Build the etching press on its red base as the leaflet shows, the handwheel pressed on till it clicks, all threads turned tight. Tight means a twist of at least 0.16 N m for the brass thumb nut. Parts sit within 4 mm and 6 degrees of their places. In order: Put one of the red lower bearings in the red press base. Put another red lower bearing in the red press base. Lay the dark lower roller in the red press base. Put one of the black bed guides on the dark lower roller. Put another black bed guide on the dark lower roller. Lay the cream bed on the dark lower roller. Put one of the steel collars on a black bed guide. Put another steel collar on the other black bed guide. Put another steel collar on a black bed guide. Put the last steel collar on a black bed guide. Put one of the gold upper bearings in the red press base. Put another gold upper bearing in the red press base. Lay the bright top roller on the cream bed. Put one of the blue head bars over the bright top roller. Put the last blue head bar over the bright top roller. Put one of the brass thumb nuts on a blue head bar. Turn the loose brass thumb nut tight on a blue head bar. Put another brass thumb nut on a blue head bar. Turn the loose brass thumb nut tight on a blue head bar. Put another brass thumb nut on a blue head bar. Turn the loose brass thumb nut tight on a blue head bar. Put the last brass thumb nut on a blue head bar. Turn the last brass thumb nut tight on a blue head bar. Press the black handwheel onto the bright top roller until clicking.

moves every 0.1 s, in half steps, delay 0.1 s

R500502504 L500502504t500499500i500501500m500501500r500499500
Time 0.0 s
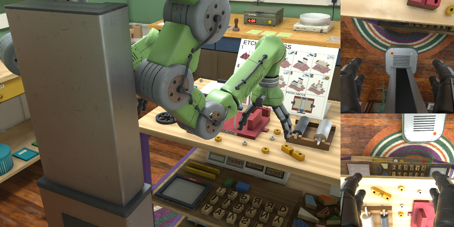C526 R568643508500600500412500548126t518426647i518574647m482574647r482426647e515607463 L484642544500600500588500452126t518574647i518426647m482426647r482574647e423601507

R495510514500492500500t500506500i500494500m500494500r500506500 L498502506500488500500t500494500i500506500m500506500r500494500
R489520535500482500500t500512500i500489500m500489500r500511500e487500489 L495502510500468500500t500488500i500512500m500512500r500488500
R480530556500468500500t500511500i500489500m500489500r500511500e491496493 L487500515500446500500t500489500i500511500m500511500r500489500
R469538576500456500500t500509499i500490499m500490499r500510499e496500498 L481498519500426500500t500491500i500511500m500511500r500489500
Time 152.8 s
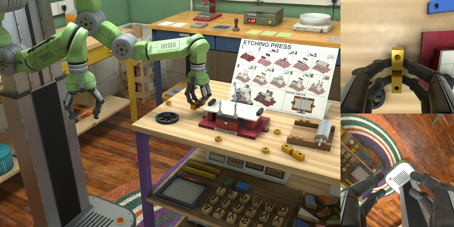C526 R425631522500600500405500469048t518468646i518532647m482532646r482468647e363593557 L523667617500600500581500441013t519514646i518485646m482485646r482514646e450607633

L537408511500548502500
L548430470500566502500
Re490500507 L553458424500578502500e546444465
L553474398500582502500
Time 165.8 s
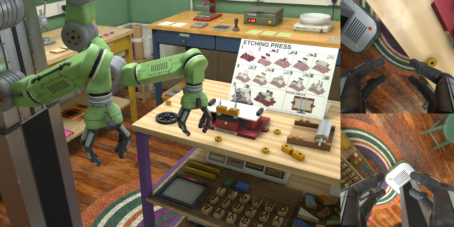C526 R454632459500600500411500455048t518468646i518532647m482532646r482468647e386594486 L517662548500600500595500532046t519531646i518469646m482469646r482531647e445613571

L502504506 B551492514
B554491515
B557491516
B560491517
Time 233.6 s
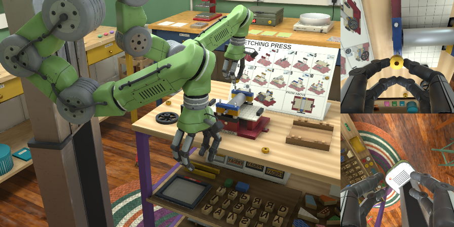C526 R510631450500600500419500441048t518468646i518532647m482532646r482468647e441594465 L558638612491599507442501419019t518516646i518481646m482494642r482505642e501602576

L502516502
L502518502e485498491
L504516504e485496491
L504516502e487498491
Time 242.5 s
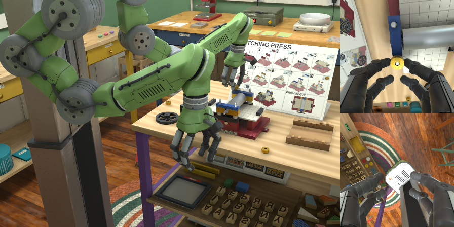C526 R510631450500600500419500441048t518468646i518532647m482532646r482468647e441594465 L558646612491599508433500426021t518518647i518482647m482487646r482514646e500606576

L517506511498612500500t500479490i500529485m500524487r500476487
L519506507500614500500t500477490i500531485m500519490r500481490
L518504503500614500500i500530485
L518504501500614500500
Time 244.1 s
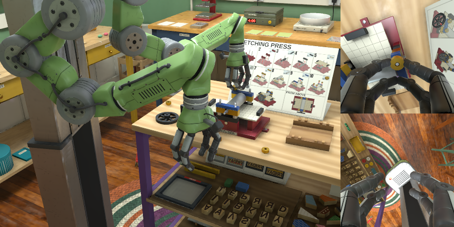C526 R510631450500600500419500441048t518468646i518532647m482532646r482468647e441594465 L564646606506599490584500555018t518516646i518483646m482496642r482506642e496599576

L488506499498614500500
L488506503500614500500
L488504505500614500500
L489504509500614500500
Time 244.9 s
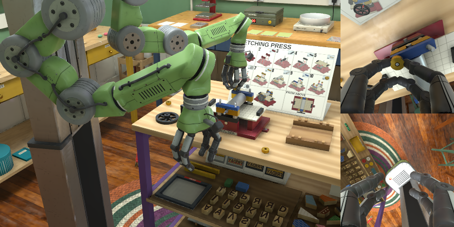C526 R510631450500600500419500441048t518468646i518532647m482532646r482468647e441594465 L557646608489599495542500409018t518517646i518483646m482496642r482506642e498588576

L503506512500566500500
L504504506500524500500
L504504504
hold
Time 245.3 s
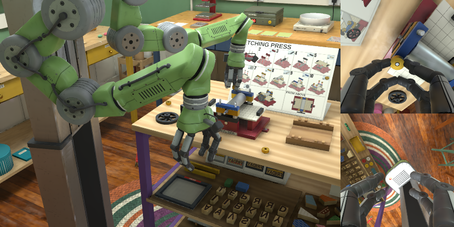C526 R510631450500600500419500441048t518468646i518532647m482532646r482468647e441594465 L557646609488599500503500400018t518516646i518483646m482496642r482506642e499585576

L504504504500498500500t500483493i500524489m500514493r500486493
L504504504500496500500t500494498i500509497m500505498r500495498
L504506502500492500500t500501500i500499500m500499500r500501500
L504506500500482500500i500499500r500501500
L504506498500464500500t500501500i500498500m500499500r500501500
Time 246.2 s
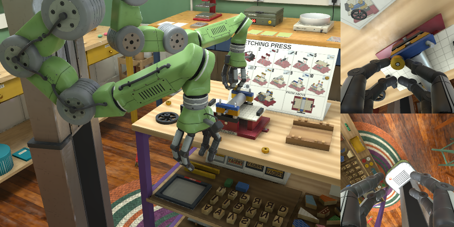C526 R510631450500600500419500441048t518468646i518532647m482532646r482468647e441595465 L557646607490599494551500414027t518522647i518479646m482491642r482510643e499587576

L518506493500386500500t500502500i500498500m500489503r500509502
L518504497500386500500r500505501
L518504501500386500500t500499500m500496501r500503501
L518506503500386500500
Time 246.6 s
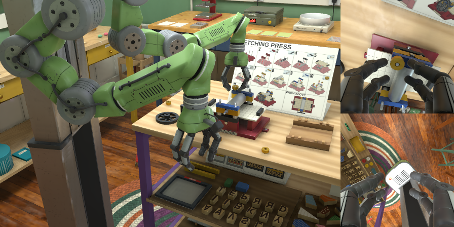C526 R510631450500600500419500441048t518468646i518532647m482532646r482468647e441595465 L561646605498599489598500482036t518526647i518474646m482477646r482523646e498593576

L519506507500386500500
L519506511500386500500r500501500
L515506513500386500500
L513506515500386500500
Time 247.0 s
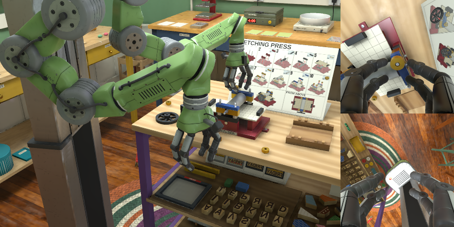C526 R510631450500600500419500441048t518468646i518532647m482532646r482468647e441595465 L564646606507599491578500563036t518526647i518474646m482475646r482525647e496600576

L509504515500386500500
L507504518500386500500
L503506518500386500500
L499506516500386500500
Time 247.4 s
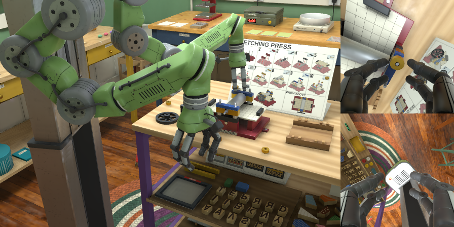C526 R510631450500600500419500441048t518468646i518532647m482532646r482468647e441595465 L566646610512599500504500600036t518526647i518474646m482475646r482525647e495605575

L497504514500386500500
L495504514500386500500
L493506513500386502500
L491506511500386502500
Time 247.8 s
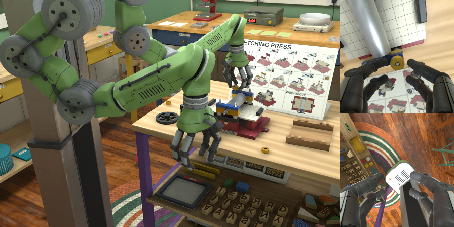C526 R510631450500600500419500441048t518468646i518532647m482532646r482468647e441595465 L564646613508599509427500568036t518526647i518474646m482475646r482525647e496607574

L488506507500386500500
L488506503500386500500
L490506499500386500500
L492506497500386500500
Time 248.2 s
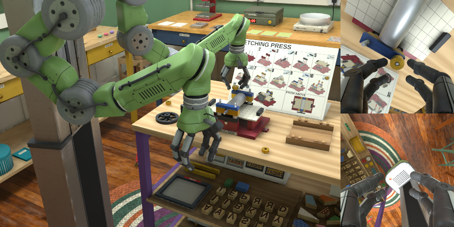C526 R510631450500600500419500441048t518468646i518532647m482532646r482468647e441595465 L561646614499599512401500489036t518526647i518474646m482475646r482525647e498608575

L492506495500386502500
L493506492500394502500
L500506496500434500500
L502508500500478500500
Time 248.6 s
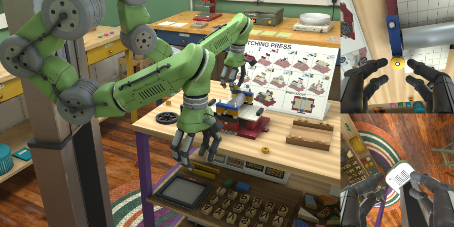C526 R510631450500600500419500441048t518468646i518532647m482532646r482468647e441595465 L558646612490599507442500418036t518526647i518474646m482475646r482525647e501608576

hold
hold
L504508502500504500500t500497500i500502500m500502500r500497500
L504508504500508500500t500491500i500508500m500508500r500492500
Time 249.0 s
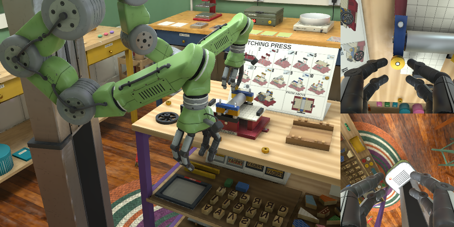C526 R510631450500600500419500441048t518468646i518532647m482532646r482468647e441595465 L558646612490599506451500413036t518526647i518474646m482475646r482525647e501608576

L506508506500518502500t500488500i500512500m500512500r500488500
L507508508500536502500t500490500i500512500m500511500r500489500
L511506509500568500500t500500499i500501500m500505500r500495500
L515508511498598500500t500496498i500503498r500499499
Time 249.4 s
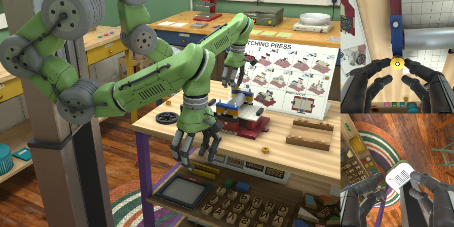C526 R510631450500600500419500441048t518468646i518532647m482532646r482468647e441595465 L558646612490599507442500419021t518518648i518481647m482483647r482517647e501608576

L517508511498612500500t500488495i500516494m500511495r500489495
L519506509500614500500t500479492i500528488m500522489r500477489
L518506505500612500500t500475488i500534482m500528484r500472484
L518506501500612500500t500475488m500521487r500479487
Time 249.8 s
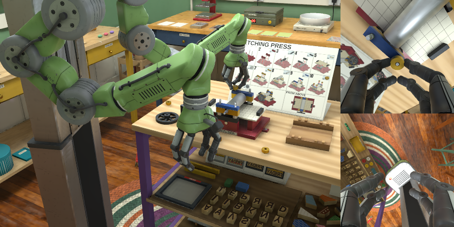C526 R510631450500600500419500441048t518468646i518532647m482532646r482468647e441595465 L561646614498599512401499489019t518517647i518483647m482494643r482506643e499609575

L518506499500614500500m500521488
L518506495500614500500r500480488
L515506491498614500500
L513506489498614500500
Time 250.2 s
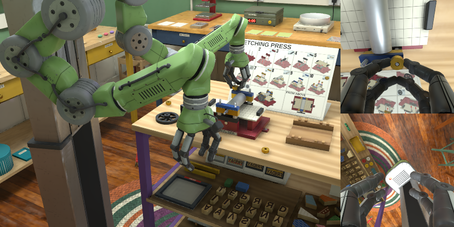C526 R510631450500600500419500441048t518468646i518532647m482532646r482468647e441595465 L564646613507599509426499567018t519516647i518483646m482495643r482505643e496608575

L509506487500614500500
L507506487500614500500
L503506486498614500500
L499506486498614500500
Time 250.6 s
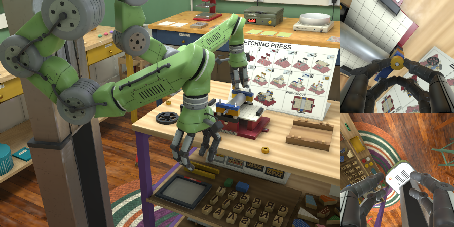C526 R510631450500600500419500441048t518468646i518532647m482532646r482468647e441595465 L566646610511599501492500600018t518516647i518483646m482495643r482505643e496606575

L497506488498614500500
L493506490500614500500
L491506493500614500500
L490506495498614500500
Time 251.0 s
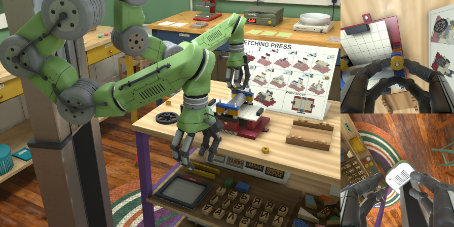C526 R510631450500600500419500441048t518468646i518532647m482532646r482468647e441595465 L564646606507599491577500564018t518516647i518483646m482495643r482505643e497602576

L488506499498614500500
L488506503500614500500
L488506505500614500500
L489506509500616500500
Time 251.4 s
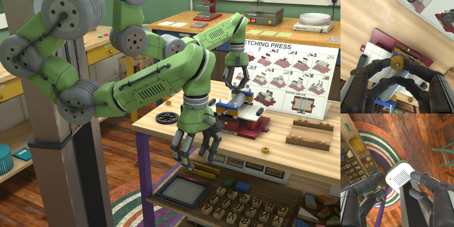C526 R510631450500600500419500441048t518468646i518532647m482532646r482468647e441595465 L561646605498599488599500483018t518516647i518483646m482495643r482505643e498596577

L491506513500616500500
L493506515500614502500
L495504516500614502500
L499504516498606502500
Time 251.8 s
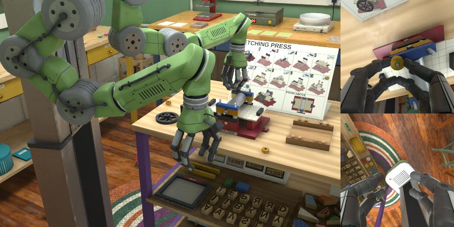C526 R510631450500600500419500441048t518468646i518532647m482532646r482468647e441595465 L558646607490599494552500414018t518516647i518483646m482495643r482505643e499590576

L501506512498566500500
L502506506500524500500
hold
hold
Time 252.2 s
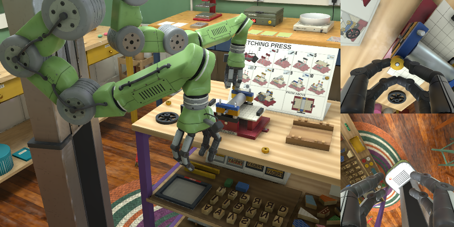C526 R510631450500600500419500441048t518468646i518532647m482532646r482468647e441595465 L557646609488599499503499400018t519516647i518483646m482495643r482505643e499587576

L504506504500496500500t500488496i500518493m500511495r500489495
L504506502500492500500t500501500i500501500m500501500r500499500
L504506500500480500500i500499500m500499500r500501500
L504506498500464500500t500501500i500499500m500499500r500501500
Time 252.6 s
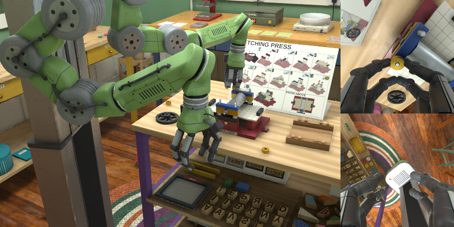C526 R510631450500600500419500441048t518468646i518532647m482532646r482468647e441595465 L557646609488599499505500400019t518518647i518482647m482494643r482506643e499587576

L506506494500432500500t500501499i500498499m500499499r500501499
L511504491500402500500t500502500i500498500m500498500r500502500
L513504491500388502500t500508500i500492500m500487502r500513502
L516504493500386502500t500508500m500485503r500515503
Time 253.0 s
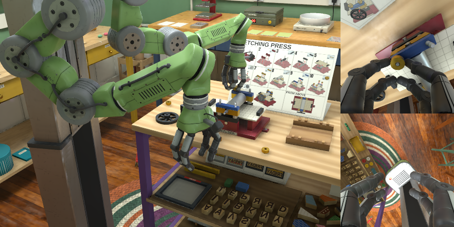C526 R510631450500600500419500441048t518468646i518532647m482532646r482468647e441595465 L558646607490599494551500414025t518520647i518479646m482492643r482508643e499590576

L518506495500386500500t500504499i500496500m500487502r500514502
L518506497500386500500m500492501r500508501
L518506499500386500500t500498500i500501500
L518504503500386500500r500502501
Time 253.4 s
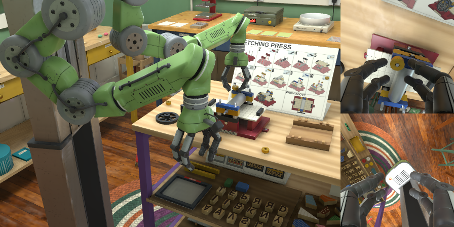C526 R510631450500600500419500441048t518468646i518532647m482532646r482468647e441595465 L560646606496599489596500472037t518527646i518473647m482478646r482522646e498596577

L519504507500386500500
L517506511500386500500
L515506513500386500500
L513506515500386500500
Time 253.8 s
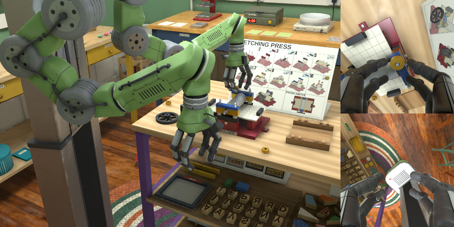C526 R510631450500600500419500441048t518468646i518532647m482532646r482468647e441595465 L564646606507599491578500563035t518525647i518474647m482475646r482525647e497603576

L511506515500386500500
L507506516500386502500
L503504516500386502500
L499506516500386500500
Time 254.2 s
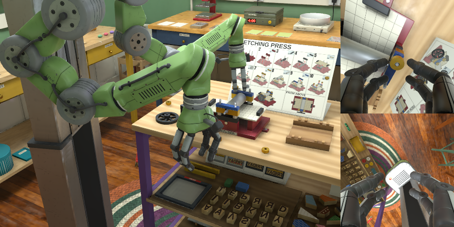C526 R510631450500600500419500441048t518468646i518532647m482532646r482468647e441595465 L566646610512599499504500600035t518525647i518474647m482475646r482525647e496607575

L497506516502386500500
L495504514502386500500
L493504513500386500500
L491506511500386500500
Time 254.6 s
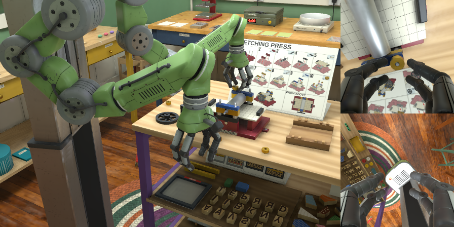C526 R510631450500600500419500441048t518468646i518532647m482532646r482468647e441595465 L565646612509599508435500576035t518525647i518474647m482475646r482525647e496610575

L488506507500386502500
L488506503500386500500
L490506499500386500500
L490506497500386500500
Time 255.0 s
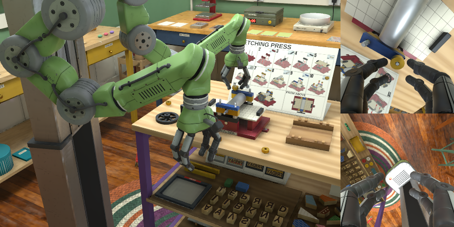C526 R510631450500600500419500441048t518468646i518532647m482532646r482468647e441595465 L561646614499599512401500489035t518525647i518474647m482475646r482525647e499610575

L492508495500386500500
L495506492500394500500
L498508496500434502500
hold
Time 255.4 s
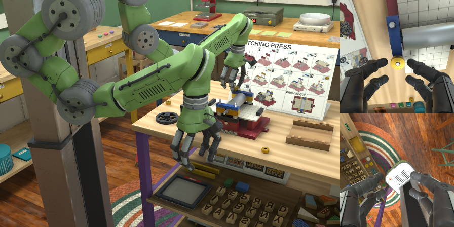C526 R510631450500600500419500441048t518468646i518532647m482532646r482468647e441595465 L558646612491599507442500419035t518525647i518474647m482475646r482525647e501609576

L504508502498498500500
hold
L506508502500500500500
hold
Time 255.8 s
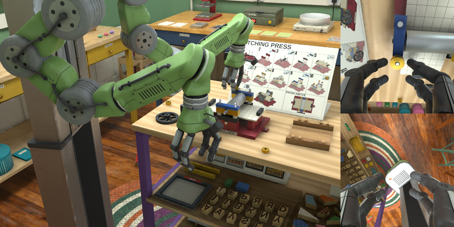C526 R510631450500600500419500441048t518468646i518532647m482532646r482468647e441595465 L557646612489599506450500413035t518525647i518474647m482475646r482525647e501608576

L504506504
hold
hold
hold
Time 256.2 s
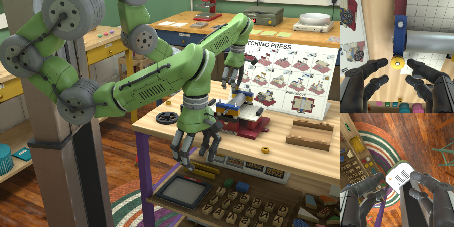C526 R510631450500600500419500441048t518468646i518532647m482532646r482468647e441595465 L557646612489599506450500413035t518525647i518474647m482475646r482525647e501608576

hold
L504510502
hold
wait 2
L504508504500502500500t500494500i500506500m500504501r500494500
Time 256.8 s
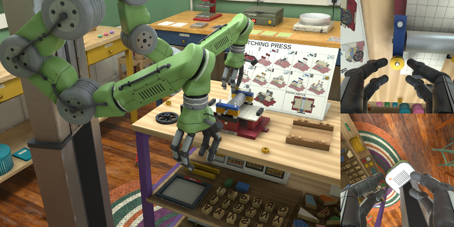C526 R510631450500600500419500441048t518468646i518532647m482532646r482468647e441595465 L557646612489599506450500413035t518525647i518474647m482475646r482525647e501608576

L506508506500508500500t500489500i500512500m500510501r500488500
L506508506500520500500t500488500i500512500m500511500r500488500
L507508508500536500500t500498499i500503499m500503499r500497499
L511508509500568500500t500492496i500512495m500510495r500490495
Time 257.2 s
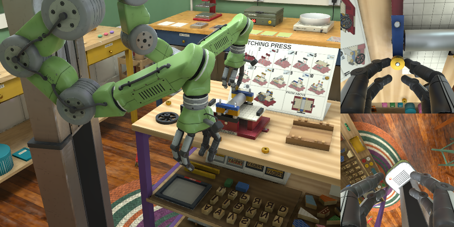C526 R510631450500600500419500441048t518468646i518532647m482532646r482468647e441595465 L558646612490599507441500419020t519518648i518482648m482484647r482515647e501609576

L515508511500598502500t500483492i500524488m500520490r500480489
L517506511500610500500t500478490i500530484m500526486r500475486
L519506507498612500500t500479490m500518490r500483490
L518506505500614500500t500476489i500531484m500518490r500482490
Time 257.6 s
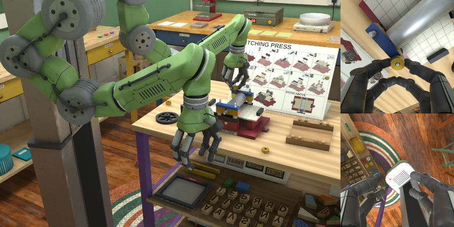C526 R510631450500600500419500441048t518468646i518532647m482532646r482468647e441595465 L560647614497599512403500478018t519517646i518483646m482494641r482505641e499609575

L518506501500614500500r500482491
L518506497500614500500
L518506495500614500500t499477490
L516506493498614500500
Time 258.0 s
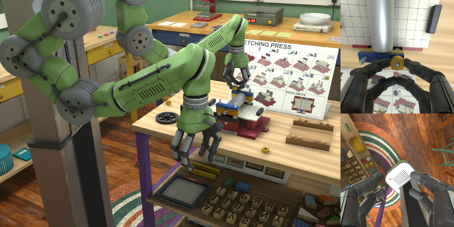C526 R510631450500600500419500441048t518468646i518532647m482532646r482468647e441595465 L564647613507599510420500559018t519517646i518483646m482494642r482504642e497609575

L511504489498614500500
L509504487500614500500
L507506487500614500500
L503506488500614500500
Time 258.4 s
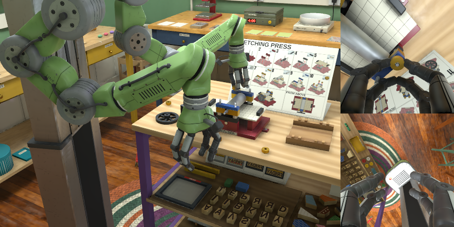C526 R510631450500600500419500441048t518468646i518532647m482532646r482468647e441595465 L566647610511599501492500600018t518516646i518483646m482494642r482504642e496607575

L499506488498614500500
L497506488498614500500
L493506490500614500500
L491506493500614500500
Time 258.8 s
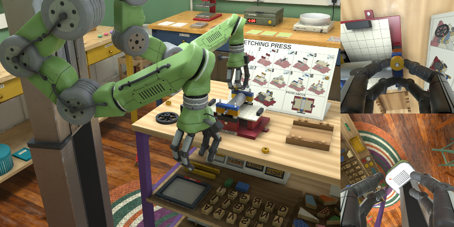C526 R510631450500600500419500441048t518468646i518532647m482532646r482468647e441595465 L565647607509599493562500578018t518516646i518483646m482494642r482504642e496603576

L490506497498614500500
L488504499498614500500
L488506503500616500500
L488506505500616500500
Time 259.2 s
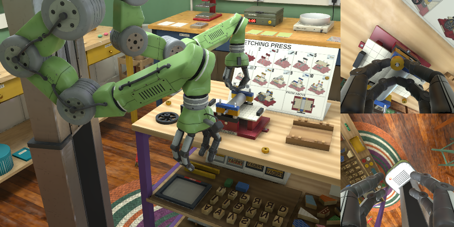C526 R510631450500600500419500441048t518468646i518532647m482532646r482468647e441595465 L561647605499599488600500494018t518516646i518483646m482494642r482504642e498598577

L489506509500614500500
L491506513500614500500
L493504515500614502500
L495504516500614502500
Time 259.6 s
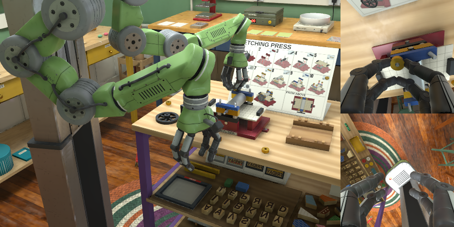C526 R510631450500600500419500441048t518468646i518532647m482532646r482468647e441595465 L558647607492599492569500427018t518517646i518483646m482494642r482504642e499592576

L499506518500606500500
L501506512500566500500
L502504506500524500500
Le489466493
